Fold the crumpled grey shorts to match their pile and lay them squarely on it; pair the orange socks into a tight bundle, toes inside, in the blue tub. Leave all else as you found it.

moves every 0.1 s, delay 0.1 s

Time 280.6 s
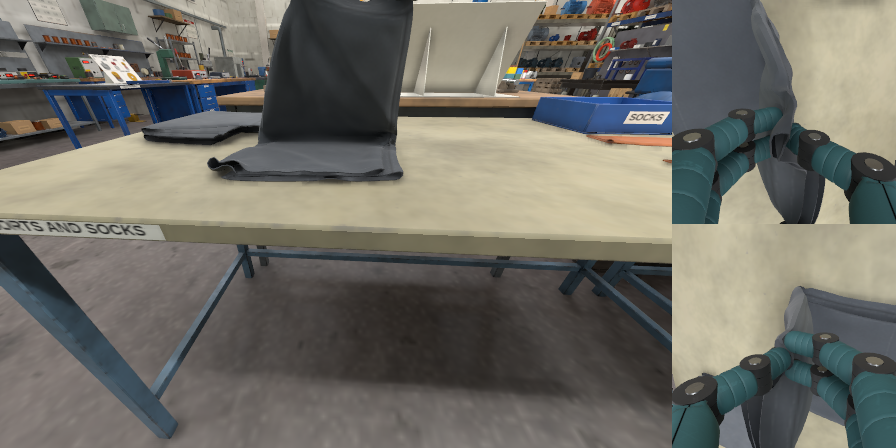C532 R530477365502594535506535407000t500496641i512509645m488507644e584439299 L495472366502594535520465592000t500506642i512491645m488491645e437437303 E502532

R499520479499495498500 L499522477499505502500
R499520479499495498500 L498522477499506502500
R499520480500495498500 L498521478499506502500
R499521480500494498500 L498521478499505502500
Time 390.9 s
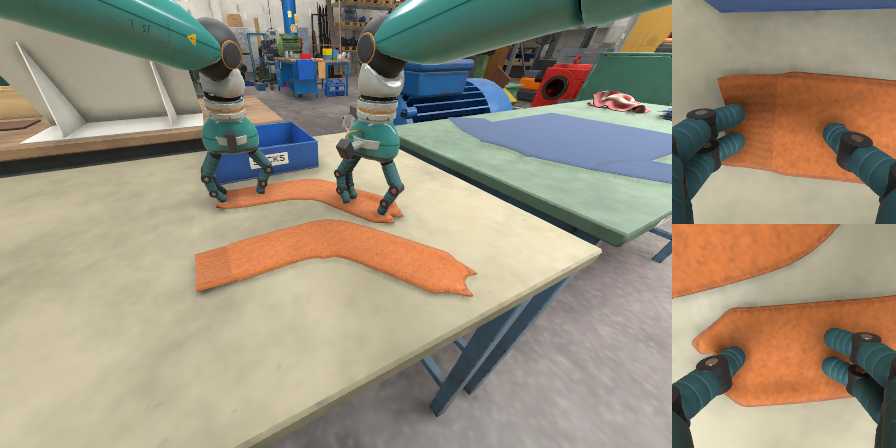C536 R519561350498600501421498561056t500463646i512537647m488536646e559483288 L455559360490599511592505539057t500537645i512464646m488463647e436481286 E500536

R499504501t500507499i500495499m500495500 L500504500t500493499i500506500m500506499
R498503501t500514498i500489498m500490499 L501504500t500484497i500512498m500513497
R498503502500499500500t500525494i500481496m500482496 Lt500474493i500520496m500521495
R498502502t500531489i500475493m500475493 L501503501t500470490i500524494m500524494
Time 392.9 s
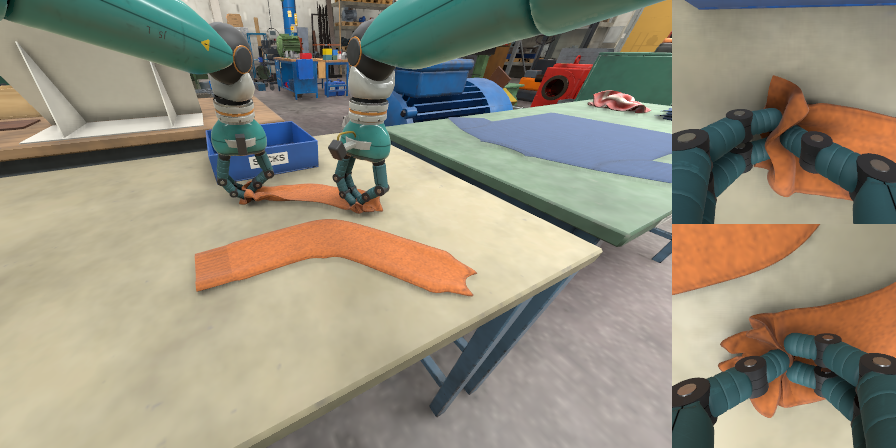C536 R516562352498600501420498561000t500495638i512508641m488508642e549484286 L459560361489599513592506539000t500506640i512491643m488490643e439482287 E500536

R499501501t500514494i500487496m500487495 L502501501
R498501501t500516492i500485494m500485494 Lt500486493i500513495m500513495
R498502501 L502502501t500485492i500514494m500514494
R498502501t500517491i500484493m500484493 L502502501501500500500t500483491i500516493m500516494
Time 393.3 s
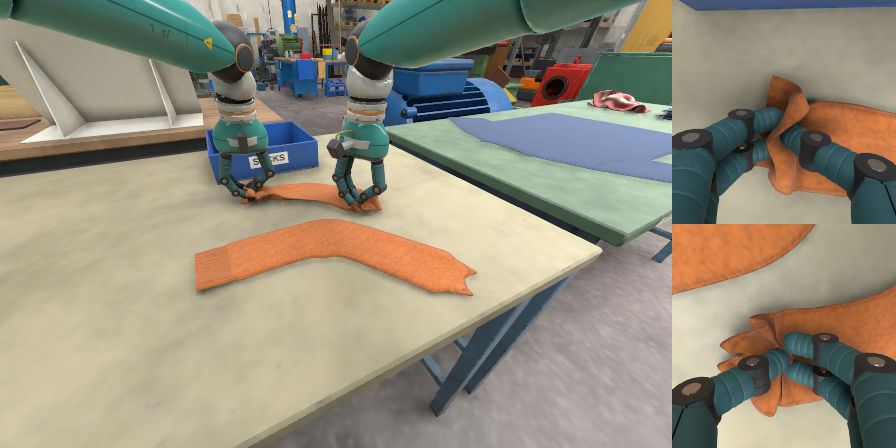C536 R516562352498600501420498561000t500495640i512508644m488508644e547484286 L459560362489599513592506539000t500506641i512491644m488491644e440482287 E500536

R498502501t500518490i500483492m500483492 L502502501t500481489i500517492m500517492
Re480503494 L502502501i500518492m500518492
R499503500t500519489m500482492e479503493 Lt500480488i500518491
R499503500i500482491m500482491e483503494 L502503501
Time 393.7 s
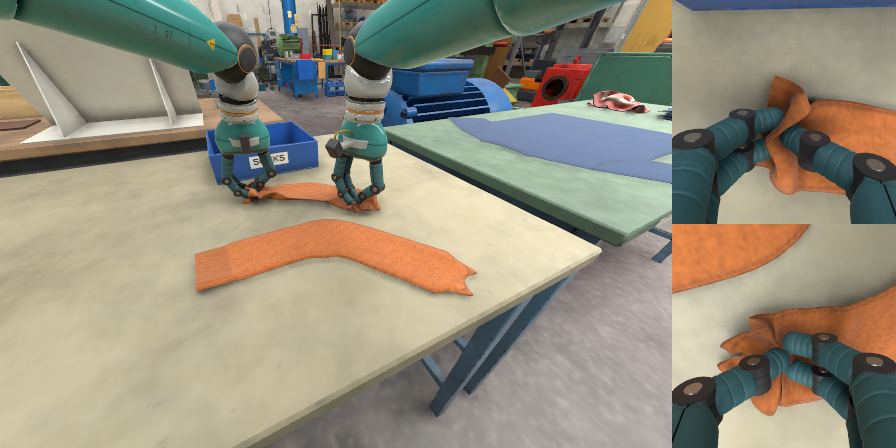C536 R515562353498600501420498561000t500495641i512507644m488508644e541485284 L460560362488598514592505539000t500506641i512492644m488491644e441482287 E500536

Re491502497 Lm500518492
R499503500e497501498
Re499501499
Re500501499
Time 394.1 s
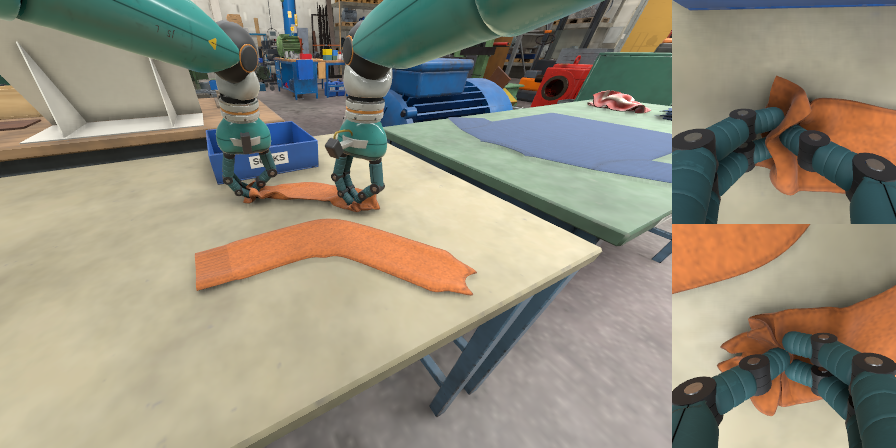C536 R515561353499600501420498561000t500495641i512507644m488508644e536485283 L460559362488598514592505539000t500505641i512492644m488491644e441482287 E500536

Li500518491
hold
hold
R498498502500500500500e524497508 L501499499
R499494500501500501500e549492516 L502494497
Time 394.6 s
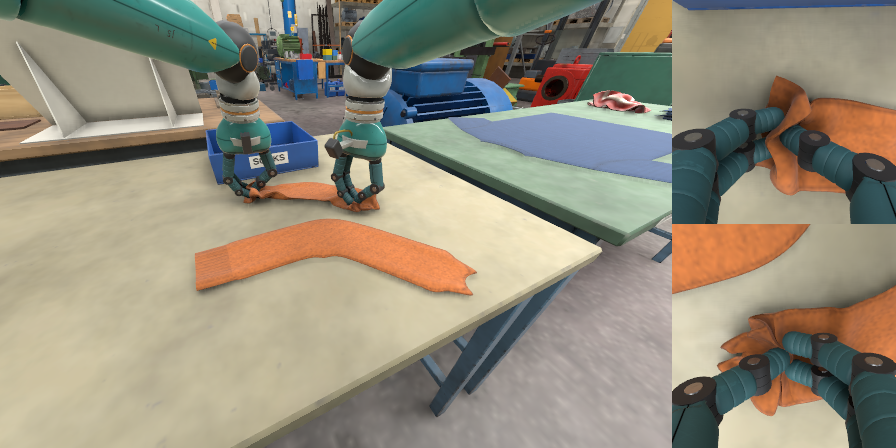C536 R515561353499600502420498561000t500495641i512507644m488508644e536485282 L460559362488598514592505539000t500505641i512492644m488491644e441482287 E500536

R503490496e554490514 L502490496
R504486492502500501500t500520488m500481491e543490508 L502486495499501499500m500518491
R502486492502500501500e532492504 L502488493
R503484494 L504485493499499498500
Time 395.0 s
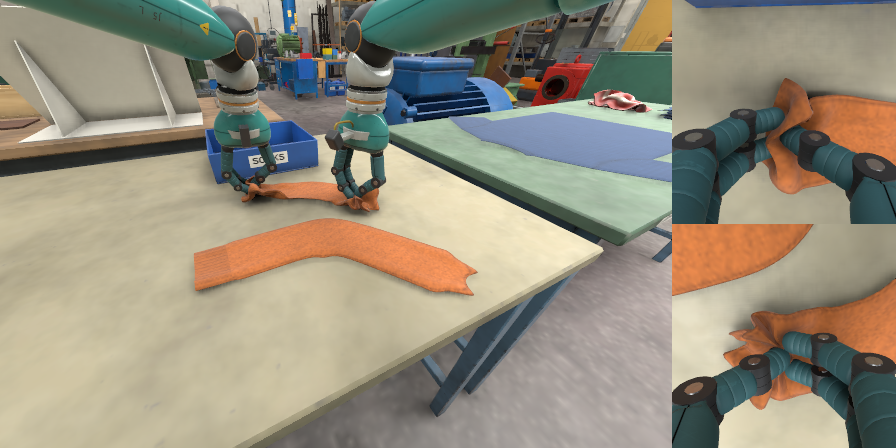C536 R515558351498600503420496561000t500496641i512507644m488508644e556481288 L461556360489599513592505538000t500506641i512492644m488491644e437479287 E500536

R504486494500499501500i500481491 L506487491498498499500
R504485495m500481490 L505485491498499499500
R505484495500499500500 L506484491498499499500
R505484494500499500500 L505485490498499499500
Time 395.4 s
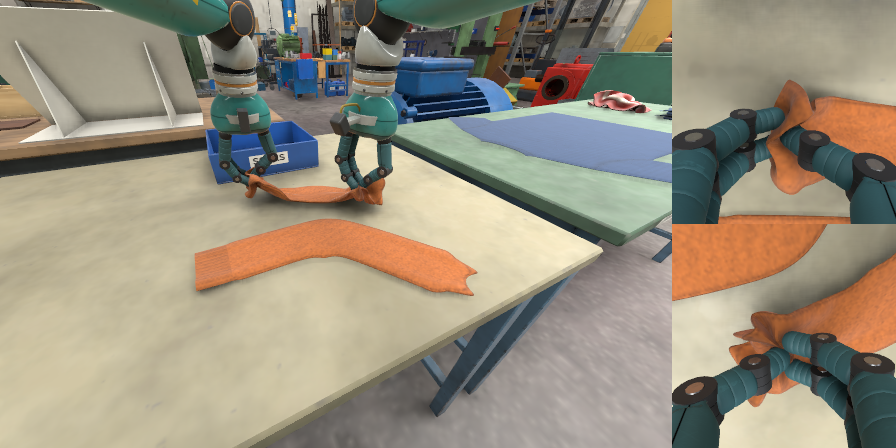C536 R517551349497600505420494560000t500496641i512507645m488508645e565477289 L464549357491599511592504539000t500506641i512492644m488491644e433474287 E500536

R504484494500498501500 L507486491498499499500
R504485494 L506485491498499499500
R506487494500499500500 L507486490498499499500
R508489493500498500500 L509489489498498499500
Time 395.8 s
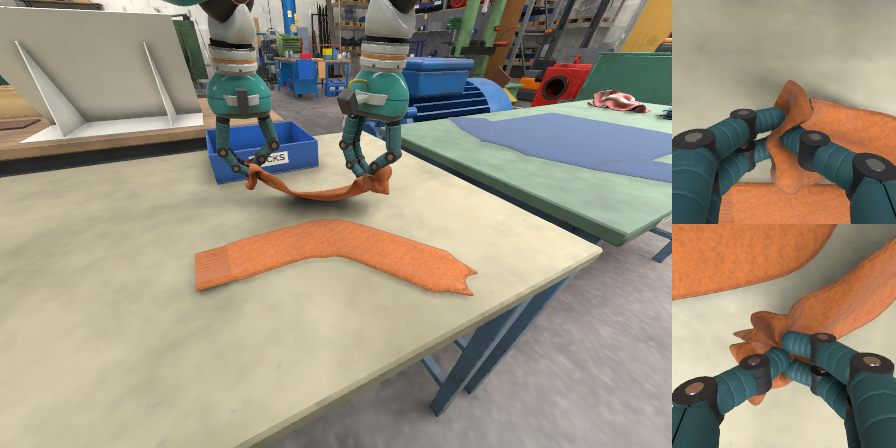C536 R519544347496600506419493558000t500496641i512507645m488507645e571473289 L466543353492599509591504541000t500506641i512492644m488491644e430470287 E500536

R510492491500498500500t500521487 L510493487498498498500
R511493490500498500500 L511493487498498498500
R511493491500498500500 L511492487
R510493491499498500500 L511492487499498499500
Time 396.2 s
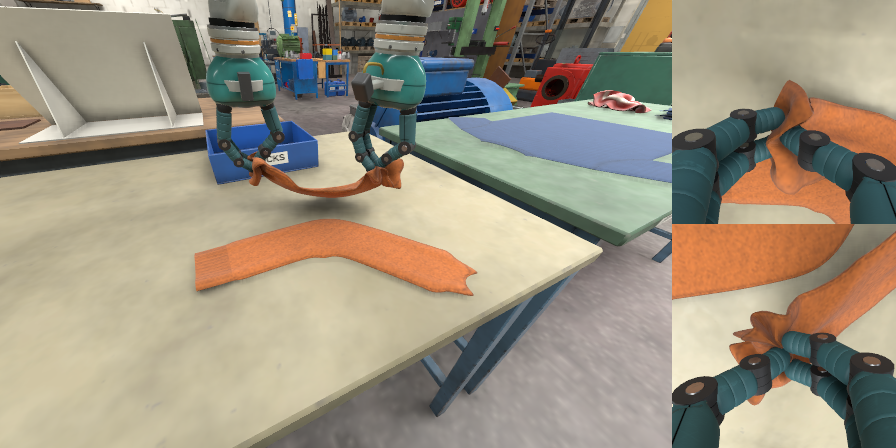C536 R523540343496600506417493556000t500496641i512507645m488508645e579471289 L470538348494600506590503543000t500506641i512492644m488491644e428467287 E500536

R511493491499498499500e514491497 L510493487499498498500
R511493491500498499500 L510493487498498498500
R508493492500498500500i500481490 L509494489
R504497496
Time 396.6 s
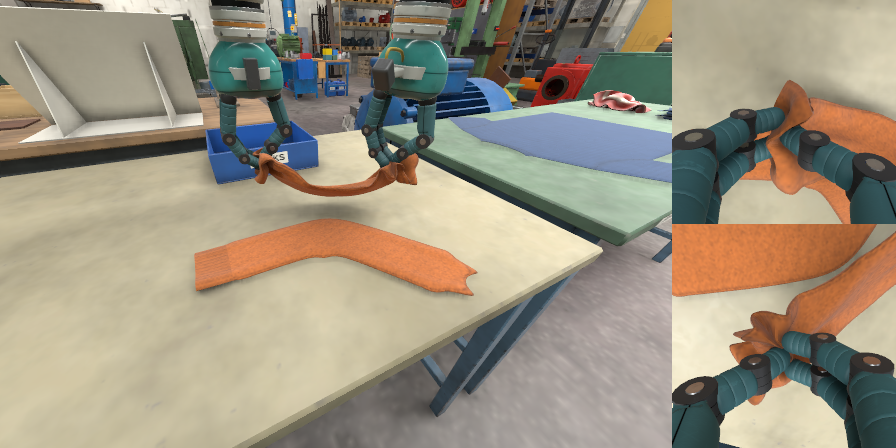C536 R527536339496600506416494553000t500496641i512507645m488508645e585467287 L475535342496600505589502546000t500506641i512492644m488491644e426465286 E500536

R501500499
L500501500
hold
hold
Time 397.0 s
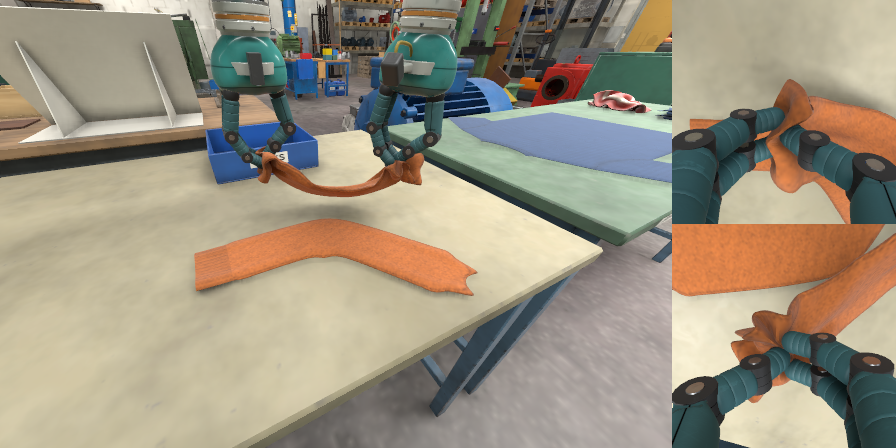C536 R528536338496600505415494553000t500496641i512507645m488508645e587467287 L476534341496600504589502546000t500506641i512492644m488491644e426464286 E500536

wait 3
Rm500481490
hold
hold
Rm500481490
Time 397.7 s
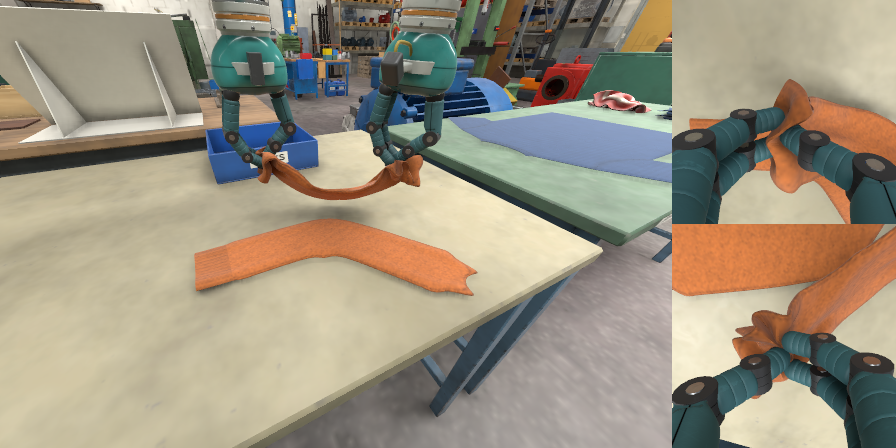C536 R528536338496600505415494553000t500496641i512507645m488507645e587467287 L477534341496600504589502546000t500506641i512492644m488491644e426464286 E500536

hold
hold
hold
hold
hold
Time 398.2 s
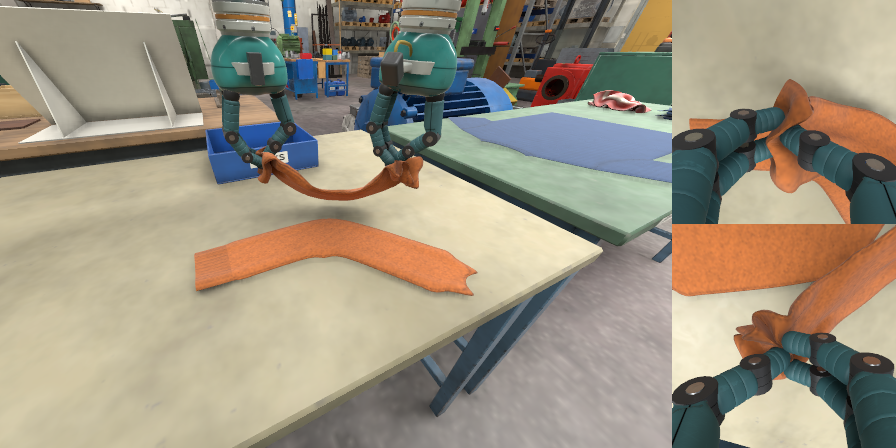C536 R528536338496600505415494553000t500496641i512506645m488506645e587467287 L477534341496600504589502546000t500506641i512492644m488491644e426464286 E500536

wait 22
R500505492 L499505492
R499510483499500499500 L499510483499500499500
R499513479498500499500 L499513479498500499500
R499512480498500499500 L499512480498500499500
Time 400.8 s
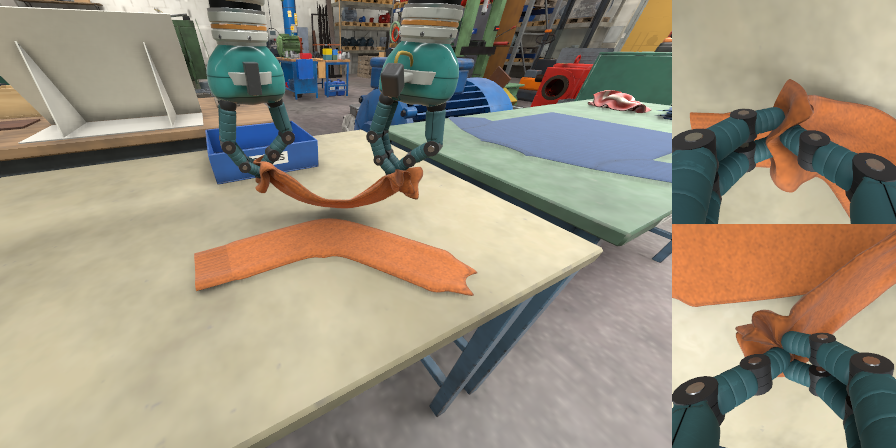C536 R528538334497600505415495553000t500496641i512506645m488506644e588468286 L476537336497600503589502546000t500506641i512492644m488491644e424465286 E500536

R499513480498500499500 L498512480498500499500
R499512480498500499500 L499512479498500499500
R499512480 L499512480498500499500
R499512481498500499500 L499512481
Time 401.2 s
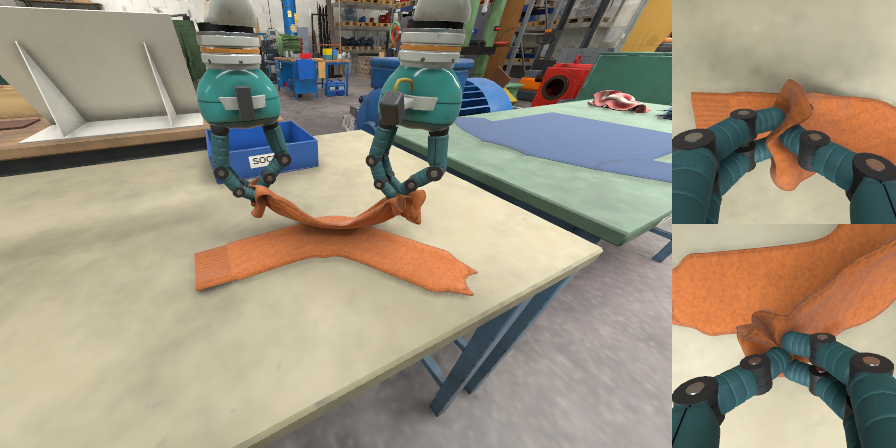C536 R528543325498600502415497553000t500496641i512506645m488506644e591470285 L476542327498600501589502546000t500506641i512492644m488491644e419467284 E500536

R499512486 L499512486
R499512492 L499511492
R500512495 L500511495
R500512495e501503499 L500512495
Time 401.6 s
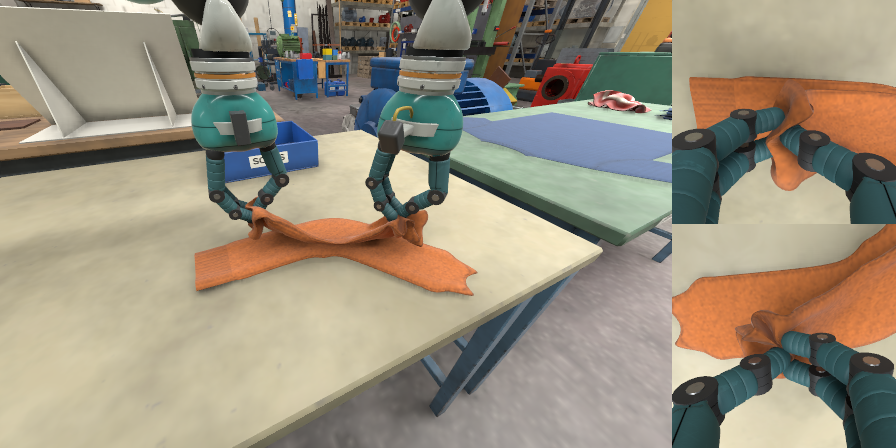C536 R527549320499600501415499553000t500496641i512506645m488506644e592473285 L476547322498600500589502546000t500506641i512492644m488491644e416469283 E500536

R500512495e500502499 L500512494
R499511495 L500511494
R499511495 L500511495
R500512495 L500512495
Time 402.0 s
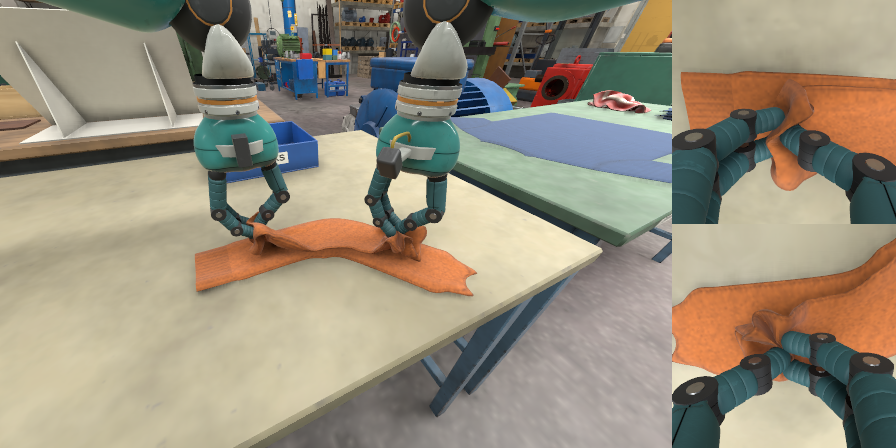C536 R527554317499600501415499553000t500496641i512506645m488506644e592475285 L476552320498600500589502546000t500506641i512492644m488491644e416472282 E500536

R500512495 L500512495
R500511495 L500511495
R500507497 L500507497
hold
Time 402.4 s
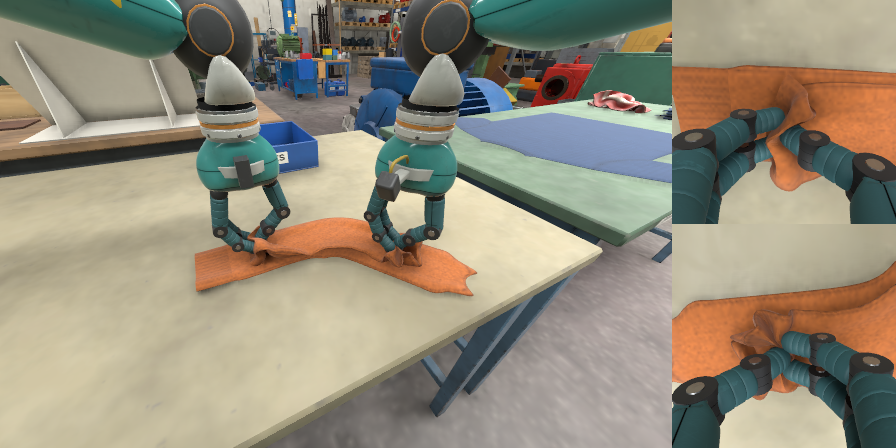C536 R527559315499600501415499553000t500496641i512506645m488506644e592477284 L476557318498600500589502546000t500506641i512492644m488491644e416475282 E500536

hold
R501502500 L499502500
R501504499 L499504499
R501505499 L499505499
R501504500t500519489i500483492m500483492 L499505500t500481489i500517492
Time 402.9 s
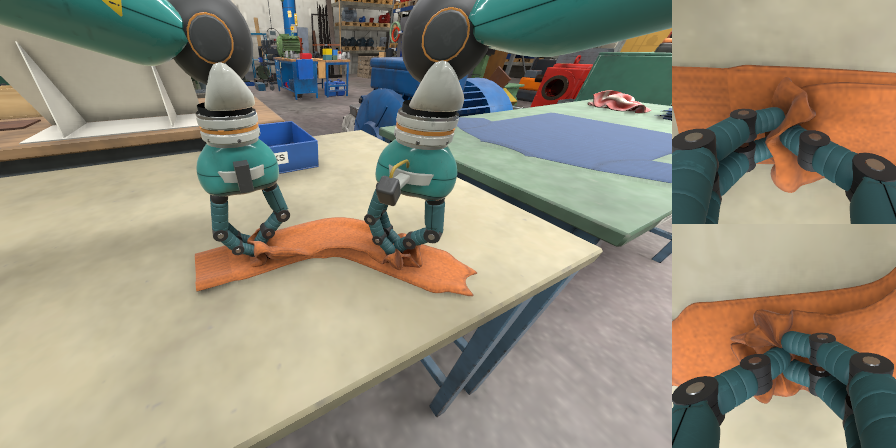C536 R527560315499600501415499553000t500496641i512506645m488506644e593478284 L475558318498600500589502546000t500506641i512492644m488491644e415475282 E500536

R502503500t500514493i500487494m500488494 L498503500t500482490i500516492m500516492
R502502499t500511495i500490496m500490496 L497501499t500483491i500515493m500515493
R503501498t500506497i500493497m500494497 L497501499t500489495i500510496m500511496
R503501498t500496501i500502500m500502500 L497501499t500501501i500500499m500501500
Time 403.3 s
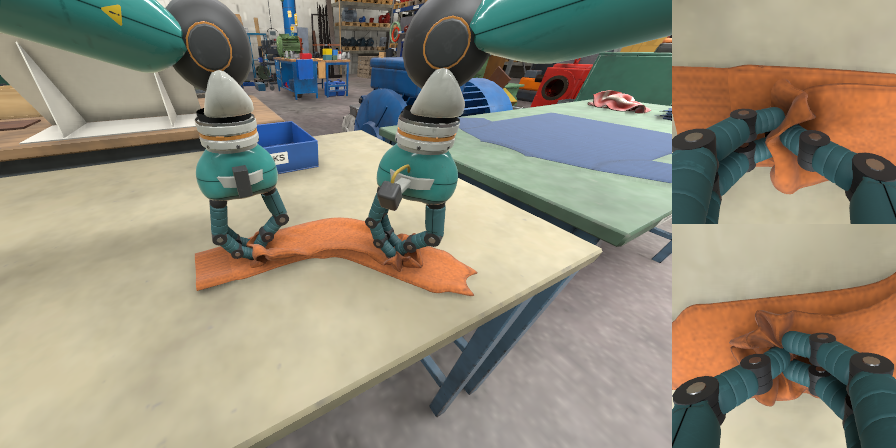C536 R528560315499600501415499553000t500496642i512507645m488506645e593479284 L475559317498600500589502546000t500506641i512492644m488491644e415476282 E500536

R504501498t500489503i500508501m500508501 L497500499t500510504i500493502m500494502
Rt500489504i500508502m500508502 L497500498t500512504i500491502m500492502
R503500499t500485503i500511501m500511502 L497500498t500514503i500490502m500490501
R503500499t500488502i500509501 L497501499t500512502i500494501m500493501
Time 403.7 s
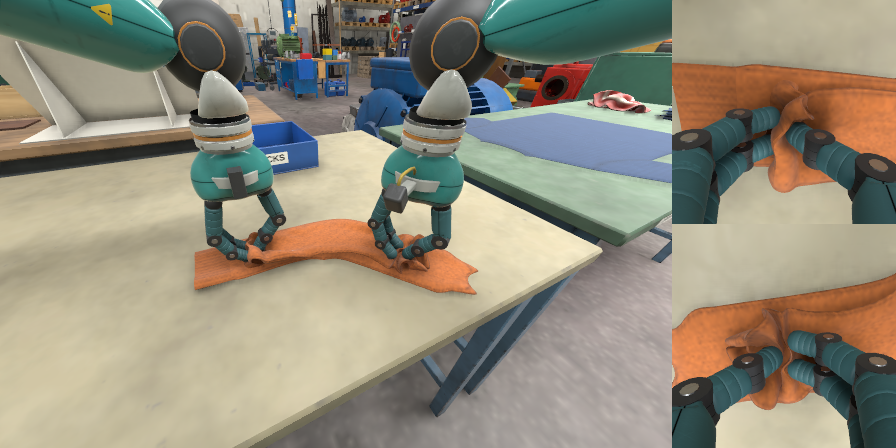C536 R529561314499600501415499553006t500488644i512512646m488511646e594479283 L474559317498600500589502546007t500512644i512488646m488488646e414476281 E500536

R503501498t500488501i500511501m500510501 L497501499t500512501i500495500m500492500
R502501498t500490501i500509501m500508501 L497501499t500511501i500496500m500492500
R502501499t500491500i500509500m500509500 L498501499t500511501i500496500m500492500
R503501499t500490500i500509500m500510500 L498501499t500511500i500495500
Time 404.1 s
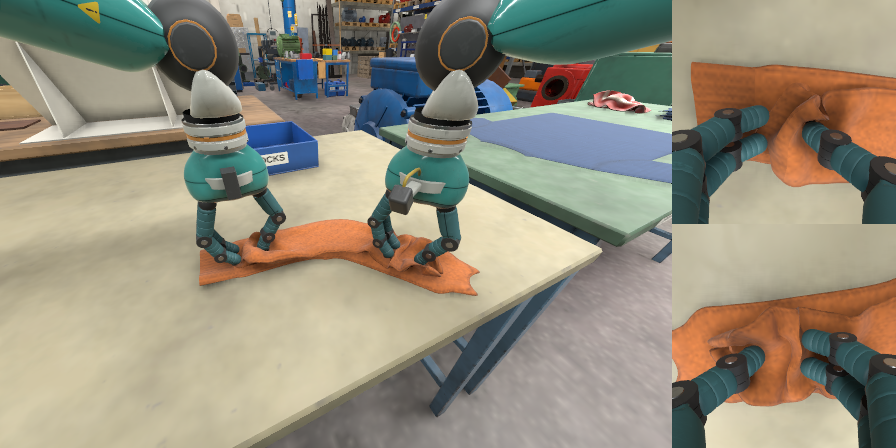C536 R530561313499600501415498553028t500476646i512522647m488521647e596479283 L472559316498600500589502546026t500523645i512481646m488479646e412475281 E500536

R503501498i500508500 L498501499i500496500m500498500
R503500498t500492500i500508500m500509500 L497501499t500508500i500495500m500498500
R503500499t500497500i500503500m500502500 L497501499
R503501499t500502499i500499499m500498499 L497501499t500505500i500495500m500496500
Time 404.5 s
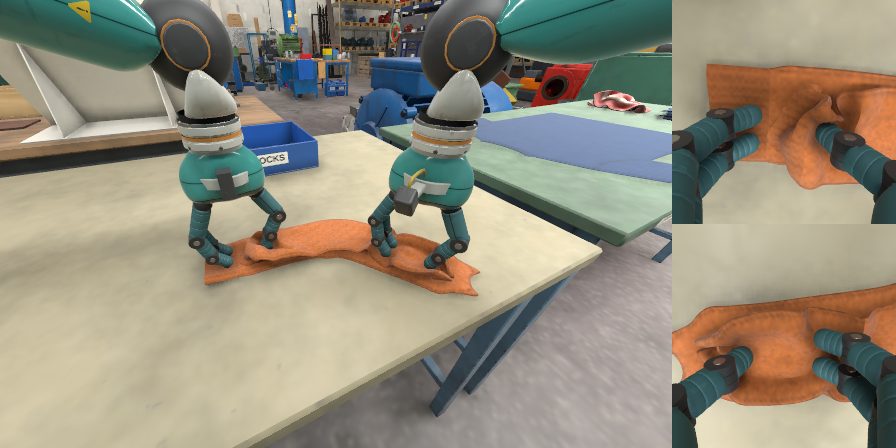C536 R531561313499600501415499553045t500468646i512530647m488530647e597478282 L471559316498600500589502546041t500533645i512476647m488474646e411475280 E500536

R502501498t500505499i500496499m500496499 L498501499m500497500
R502500498t500508498i500494499m500494499 L498501498t500504500i500495500m500496500
R503500499t500505500i500496500m500497500 L497501498m500497500
R503500499t500498501i500503501m500503501 L497501499t500504501i500495500m500495500
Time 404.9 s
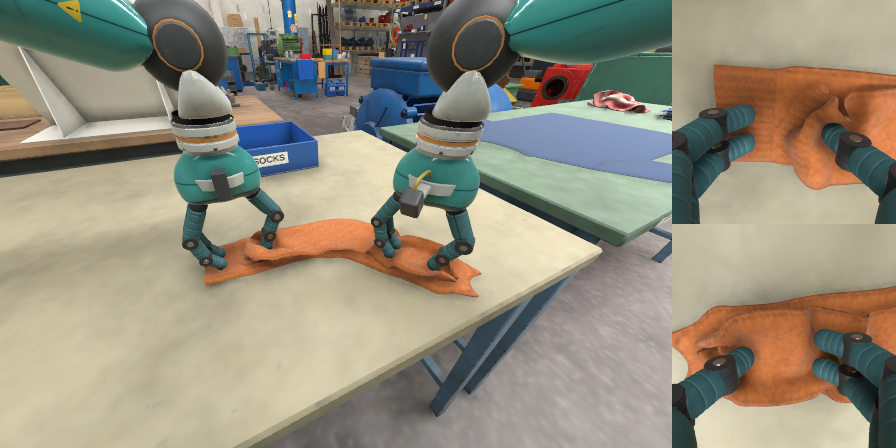C536 R532561312499600501415499553040t500471644i512529646m488528646e598478282 L470559315498600500589501546049t500537645i512471647m488471647e410475280 E500536

R502500498t500492501i500507501m500508501 L497501499
R502500498t500493501i500505501m500506501 L497501498t500504500i500495500m500495500
R503501499t500490500i500507500m500507500 L497501498t500502500
R503501499i500504500m500504500 L497502499t500503500i500495500m500495500
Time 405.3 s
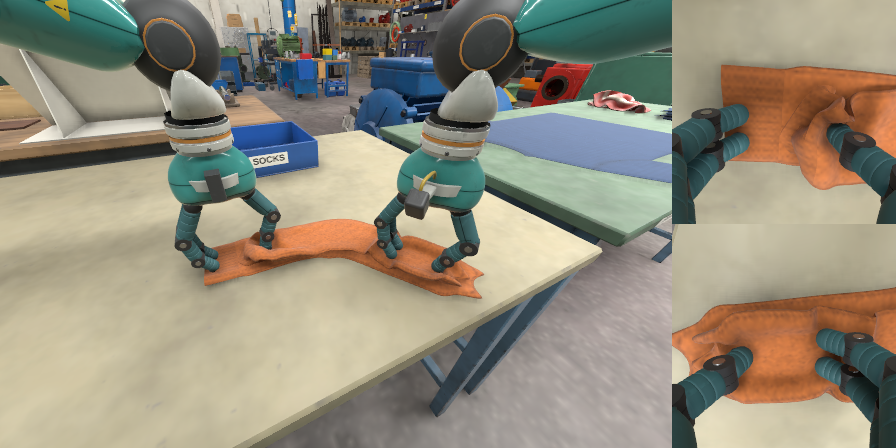C536 R533561311499600501415499553047t500468645i512532646m488532647e599478281 L469559314499600500589501546058t500541646i512466647m488466646e409475279 E500536

R503501499t500489500i500507500m500508500 L497502499i500496500
R502500498t500491500i500506500m500508500 L497501498t500501500
R501500499t500492500i500506500m500508499 Lt500499500
Ri500505500
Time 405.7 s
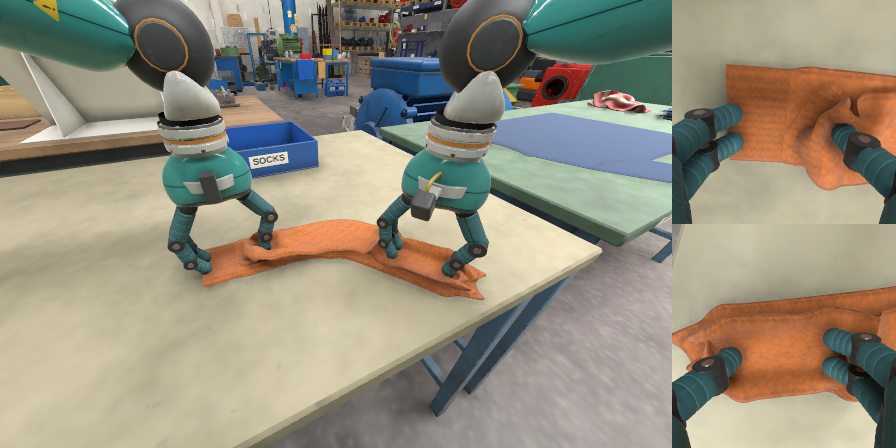C536 R535561311499600501415499553061t500459645i512537646m488538647e600478281 L468559314499600500589501546065t500544645i512462647m488462646e408475278 E500536

Rt500498500i500501500m500501500 Lt500497500
Rt500507500i500494500m500494500
Rt500517499i500487499m500487500 Lt500497500
Rt500525496i500482497m500481497 Lt500497500
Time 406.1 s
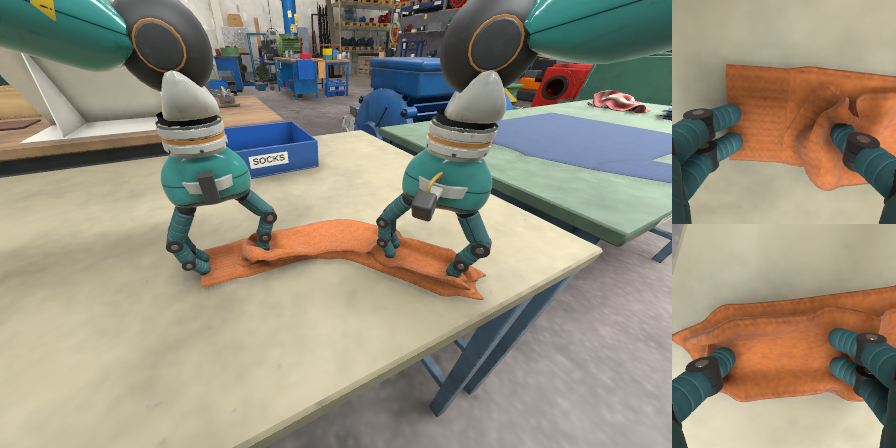C536 R535561311499600500415499553066t500456645i512539646m488541646e600478281 L468559314499600500589501546064t500543645i512461647m488461646e408475278 E500536

Ri500485498m500484498 Lt500497501
Rt500512498i500489499m500488499 Lt500497501
Rt500503500
Rt500499502i500497501m500497501 Lt500498500
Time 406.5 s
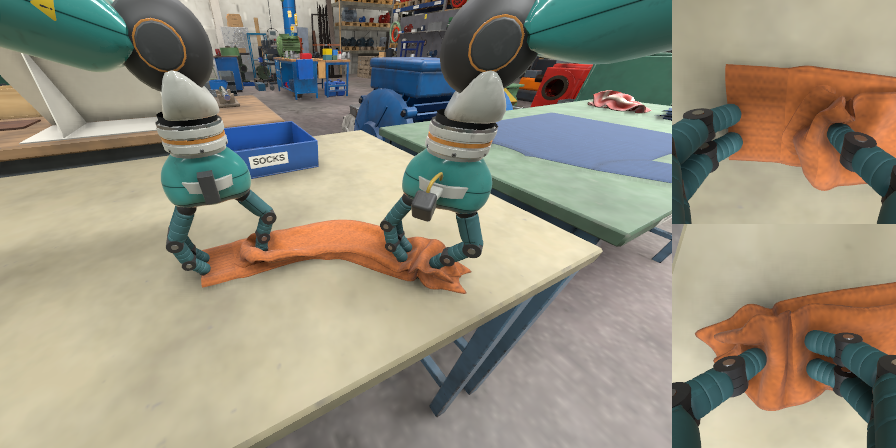C536 R535561311499600501415499553025t500480642i512522644m488523644e600478281 L468559314499600500589501546062t500540646i512461647m488461646e408475278 E500536

Rt500498502
Rt500497502i500500501m500500501
hold
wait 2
R500494500t500499501i500500501 L499495500
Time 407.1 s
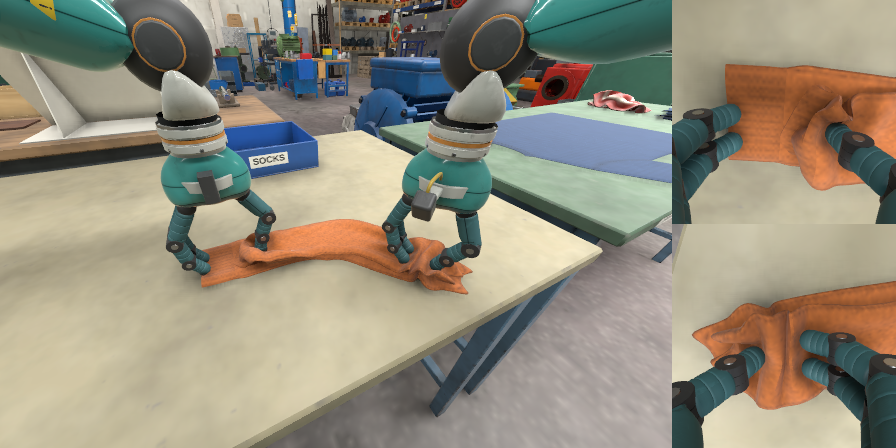C536 R535561311499600501415499553025t500477644i512519646m488521646e600478281 L468559314499600500589501546061t500539646i512461647m488461646e408475278 E500536

R500488499m500500501 L499488499
R500485499t500499501 L499484499t500500499
R501486499t500499500m500501500 L499485499t500501500
R502491499t500493501i500507501m500507501 L500489500
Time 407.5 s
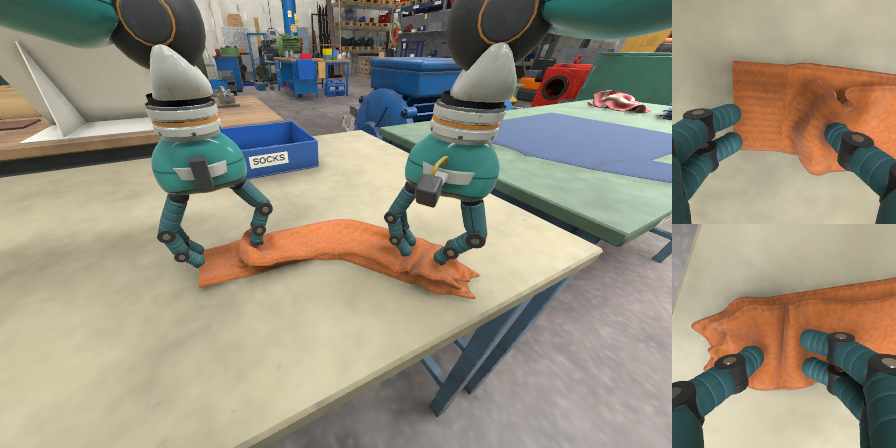C536 R535556310499600501415498553027t500476645i512520646m488521647e601476281 L467554313498600500589502546060t500539645i512461647m488461646e407472278 E500536

R502496499t500482501i500520501m500519501 L500494500
R503499498t500475500i500528500m500526500 L499497499
R503498498i500524499m500522499 L498496499
R503498498t500488499m500514499 L498496500
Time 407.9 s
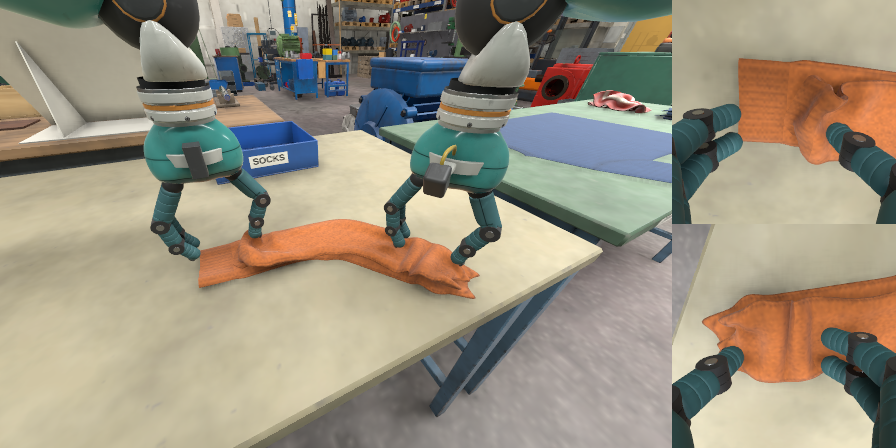C536 R536554310499600501415499553065t500457646i512539648m488540647e602474280 L467551313498600500589502546061t500540646i512461647m488461646e406470278 E500536

R503498498 L499497500
R503499498 L499497499
R503499498 L499496499
R503498498 L499496499
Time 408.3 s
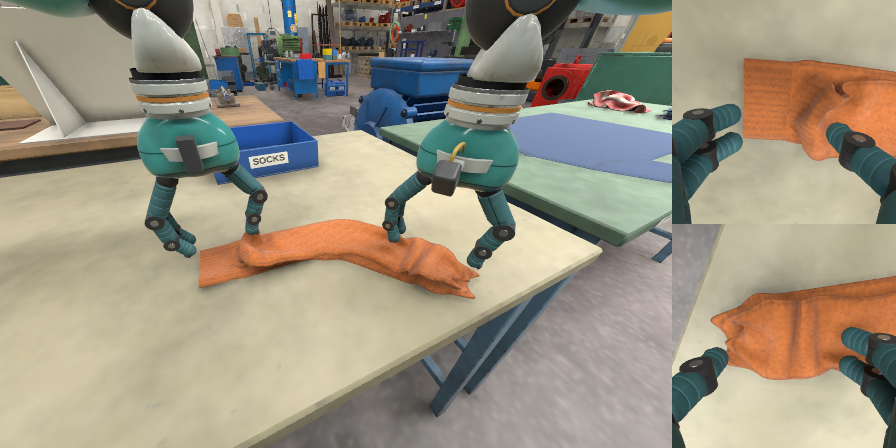C536 R537553309499600501415499553082t500450645i512549646m488549647e604474279 L466550313498600500589502546061t500540646i512461647m488461646e405469277 E500536

R503498498 L499496500
R502498498 L499496500
R502498498 L499496500
R503498498 L499496499
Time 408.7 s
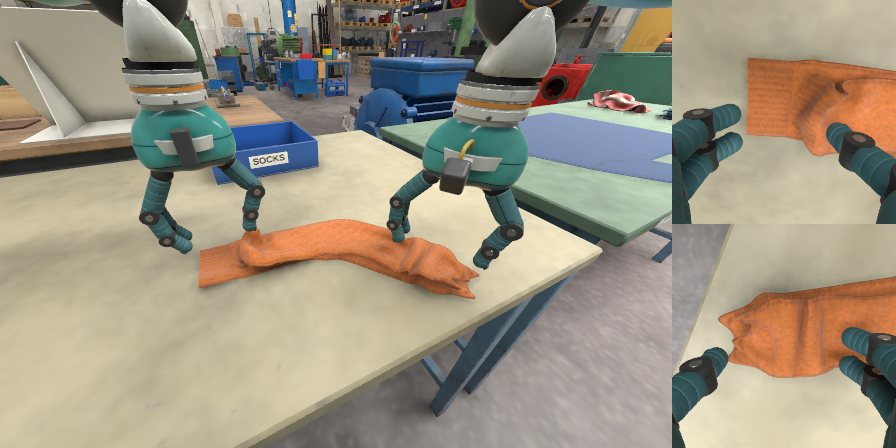C536 R538552308499600501415499553082t500450645i512549646m488549647e605473279 L466548313498600500589502546061t500540646i512461647m488461646e405468277 E500536

R503498498e503495499 L499496499
R503498498 L500497499
R503499498 L500497500
R502499499
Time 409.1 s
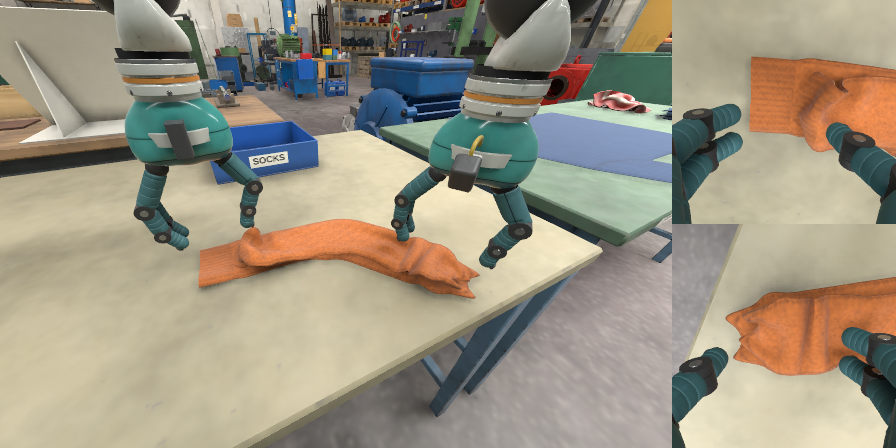C536 R540551307499600500415499553082t500450645i512549646m488549647e606471278 L466546312498600500589502546061t500540646i512461647m488461646e404467277 E500536

hold
hold
hold
R500502500501500500500 L502502501500503500500t500492500i500508500m500508500
R501503499 L505504503500506499500t500488500i500512500m500512500
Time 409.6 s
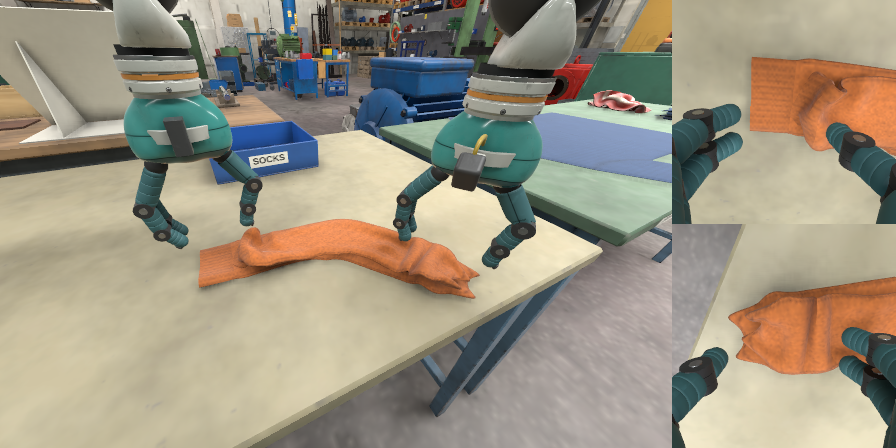C536 R540551307499600500415499553082t500450645i512549646m488549647e607471278 L466546312498600500589502546061t500540646i512461647m488461646e404467277 E500536

R502504499 L507505504500507499500t500488500i500512500m500512500
R501504499500499501500 L507504505500507500500t500496500i500503500m500503500
R501504499 L507504504500507500500t500491498i500507499m500507499
R501503499 L507504504500507499500t500496500i500504500m500503500
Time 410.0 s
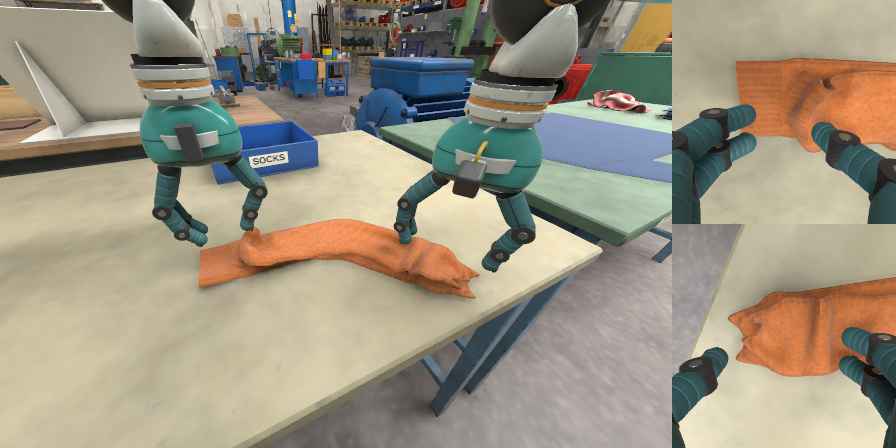C536 R540552307498600501415498552082t500450645i512549646m488549647e607472278 L468548314499600500593501537039t500529646i512472647m488472647e406469278 E500536

R501503500 L506504504500507499500t500491498i500507499m500506499
R501503500 L506504504500507500500t500481494i500515496m500515496
R501503499500499500500 L506505504500507500500t500497500i500503500m500502500
R501503499 L507505504501507499500t500506502i500498501
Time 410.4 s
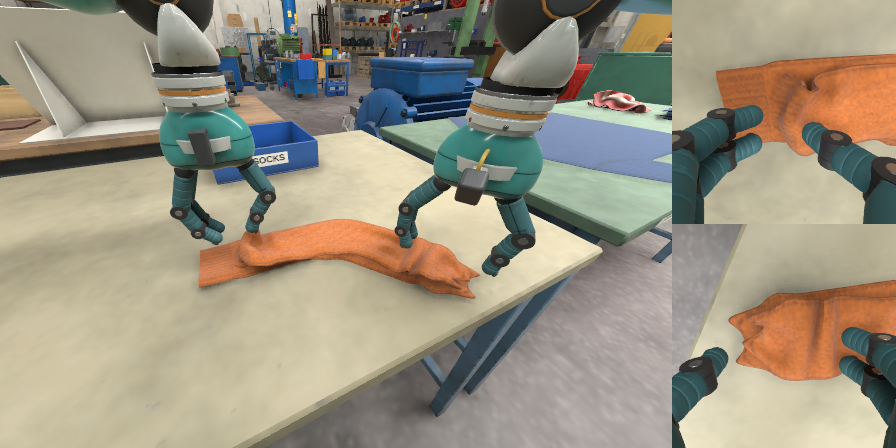C536 R541554307498600501415497552082t500450645i512549646m488549647e608473277 L471549316499600500596501527022t500519644i512479646m488479645e409470279 E500536

R501503499 L507504504501506499500
R501504499501499501500 L506504504500506500500
R501505500 L504506503500504500500
R500506500500500500500 L502508501
